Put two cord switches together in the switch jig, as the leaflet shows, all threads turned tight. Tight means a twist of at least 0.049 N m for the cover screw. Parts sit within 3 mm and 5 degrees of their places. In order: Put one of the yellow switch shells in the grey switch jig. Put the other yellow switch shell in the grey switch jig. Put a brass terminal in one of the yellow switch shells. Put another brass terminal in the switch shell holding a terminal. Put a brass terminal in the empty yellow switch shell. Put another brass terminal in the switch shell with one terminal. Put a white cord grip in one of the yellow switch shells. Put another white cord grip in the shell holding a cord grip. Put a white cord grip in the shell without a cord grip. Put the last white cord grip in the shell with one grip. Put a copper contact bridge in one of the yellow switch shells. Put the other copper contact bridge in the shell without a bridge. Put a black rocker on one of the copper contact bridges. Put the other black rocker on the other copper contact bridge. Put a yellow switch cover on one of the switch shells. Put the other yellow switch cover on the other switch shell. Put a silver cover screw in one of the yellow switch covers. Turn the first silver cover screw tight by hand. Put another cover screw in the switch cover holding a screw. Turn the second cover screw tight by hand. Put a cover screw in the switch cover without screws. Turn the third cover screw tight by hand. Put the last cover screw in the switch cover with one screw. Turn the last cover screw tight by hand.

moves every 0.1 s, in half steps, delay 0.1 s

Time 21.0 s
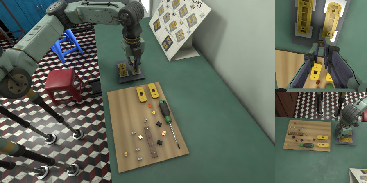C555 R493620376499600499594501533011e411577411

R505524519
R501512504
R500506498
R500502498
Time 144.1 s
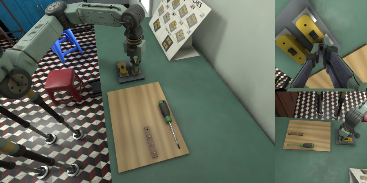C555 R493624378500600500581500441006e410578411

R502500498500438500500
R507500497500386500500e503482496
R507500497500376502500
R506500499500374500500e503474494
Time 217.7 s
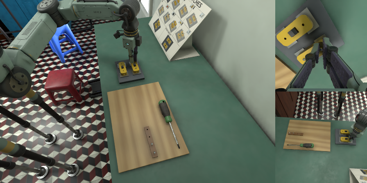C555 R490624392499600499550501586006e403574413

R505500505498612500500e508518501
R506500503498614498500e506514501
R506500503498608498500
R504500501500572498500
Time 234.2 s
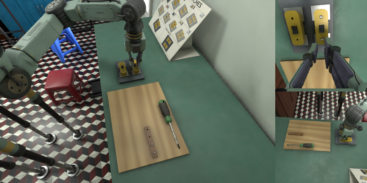C555 R495618370499600499598501518015e417573408

R521500372500494500500e572486462
R522500370500494500500e578488455
R523500372498494500500e579490449
R523500372498494500500e580490441
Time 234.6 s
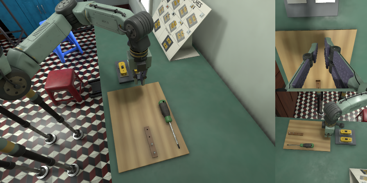C555 R500618343499600500597501522015e433570399

R523500372498494500500e577486435
R521500374500494498500e576486427
R521500374500494498500e573488422
R523502374500494498500e569490415
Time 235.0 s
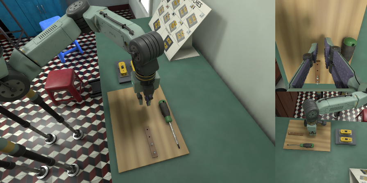C555 R504618317500600500596500526015e449567384

R523504374498494500500e566496411
R520512382498494500500e558502414
R518518392498494500500e549504416
R513528425500496498500e533510440
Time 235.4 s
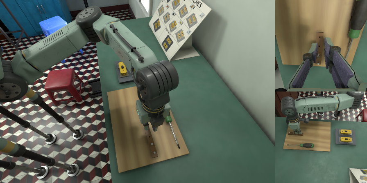C555 R509619292499600500595501531015e462567366

R507530453
R503526482
R503512496498498500500
R500506500
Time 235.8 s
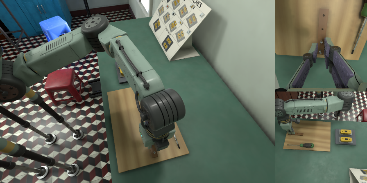C555 R510624283500600500595500532015e465569361

hold
hold
hold
R502502500
R502506500
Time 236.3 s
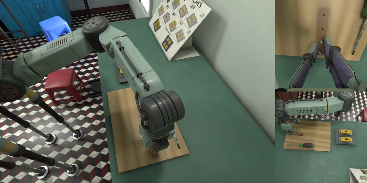C555 R510625283500600500594500533015e465569361

R500510500
R500512502
R500512502
R500508500
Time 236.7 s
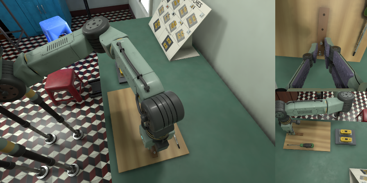C555 R511627284500600500594500533015e465571361

R500504500
hold
R500500500500500500485
hold
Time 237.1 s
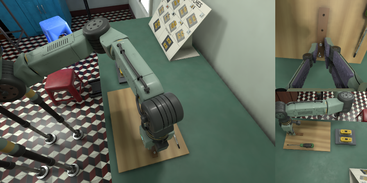C555 R511628284500600500594500533015e465571362

hold
hold
hold
hold
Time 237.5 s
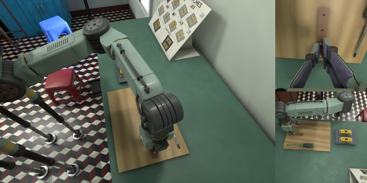C555 R511628283500600500594500533006e465571361

hold
hold
hold
hold
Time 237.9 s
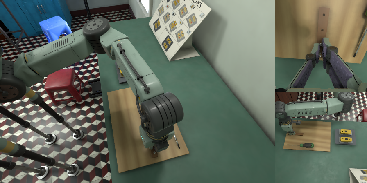C555 R511628283500600500594500533005e465571361

R500486500
R500472502
R497458510
R492454523e485472516
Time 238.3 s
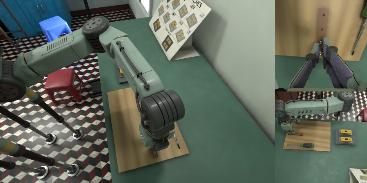C555 R510623284500600500594500533005e464569362

R481454556e471472544
R471460587e455478572
R461472611e439490594
R458486619e431496595
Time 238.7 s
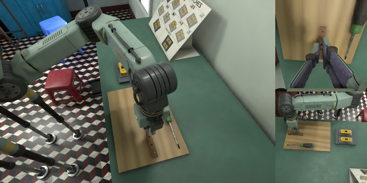C555 R505615299501600499594500533005e456564375

R457496625e422506597
R456500627e417508591
R457502625e414514584
R457500623e410512575
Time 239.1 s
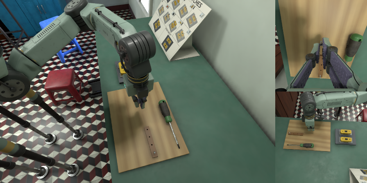C555 R496614324501600499594500533005e439566394

R457500625e407516569
R457500625e404520562
R459502621e405520552
R460504619e398502543
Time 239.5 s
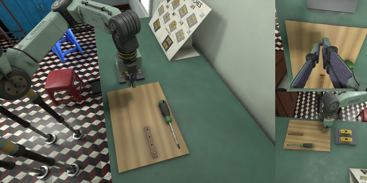C555 R487614350500600499594500533005e419570407

R460508617e398484531
R462512605e409492525
R472520577e439510517
R484524550
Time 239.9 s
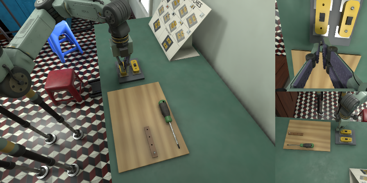C555 R480616371500600499594500533005e401570413

R494520523
R499512508
hold
hold
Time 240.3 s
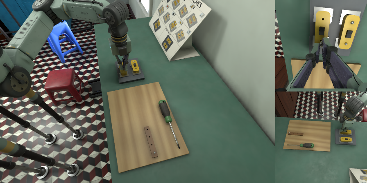C555 R479619374500600500594500533005e399571413

hold
R500502500
R498502500500500498500
R498504500
hold
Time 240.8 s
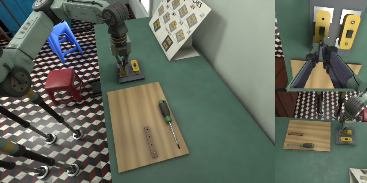C555 R479620374501600500594499533005e398572413

R500506500
R500508500
hold
hold
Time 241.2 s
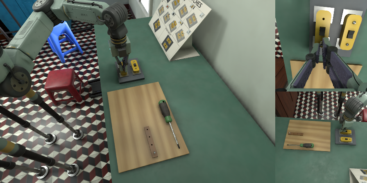C555 R479621374501600500594499533005e398573414

hold
R500504500
R500508500
R500512500
R500510500
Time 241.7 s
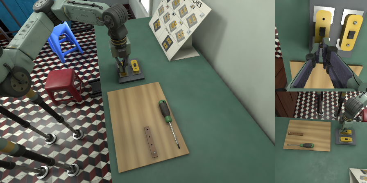C555 R479622374501600500594499533005e398573414

R500508500
R500508500500508500500
R498506500500546500500e498508502
R496502499502586500500
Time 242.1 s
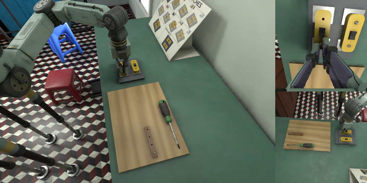C555 R479624374501600500598499522005e398575414

R494500501502610500500e499522504
R494500501500614500500
R493500503500614500500e493512503
R495500503502600500510e492484499
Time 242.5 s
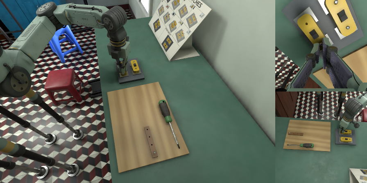C555 R477624374501600500585499447005e398579415

R500500500502520500506e492466497
R502500498500436500500e495464495
R507502497498386500500
R506502499498374500500e499470494
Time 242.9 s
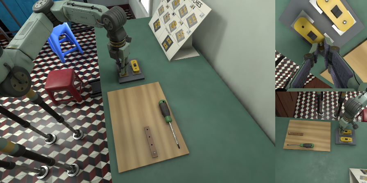C555 R478624374501600500594499467012e397573414

R508502499498372500500
R506500501500390500488e499468494
R502500500500472500500
R496500499500562500500e499516504
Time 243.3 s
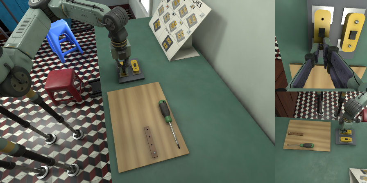C555 R479624374501600500596499529007e397568413

R494500499500614500500e499530506
R494500501502624500500
R494500501502626500500e497532508
R493500503500608500510
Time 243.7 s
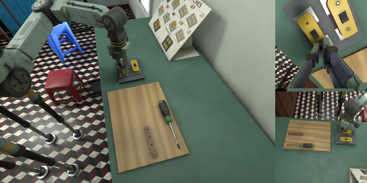C555 R477624374501600500586500449006e397575414

R498500502500526500506e498506502
R502502498500436500500e498482498
R507500497500386500500
R509500497498374500500e503466492
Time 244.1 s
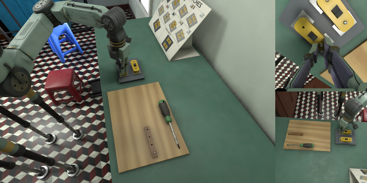C555 R478624374501600501594499466012e397573414

R508500499498372500500e499462492
R506500501498390500488e499466492
R500500500500474500500
R496500499500562500500
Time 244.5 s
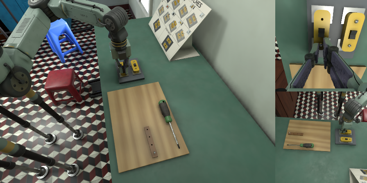C555 R479624374501600500595499530007e397568413

R494500499500616500500e499532508
R494500501500624500500
R493500503502628500500e499530506
R495500503502610500510
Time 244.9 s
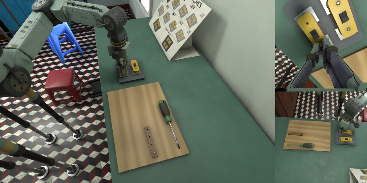C555 R477624374501600500586499449006e397575414

R500500502502528500506e500500500
R502500498500438500500
R507500497498384500500e497468495
R507500497498374500500
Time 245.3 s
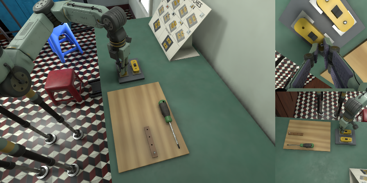C555 R478624374501600500595499467012e397573414

R508500499500374500500e499466494
R506500499500390500488e499470494
R502500500500466500500
R496500499500552500500e499516504
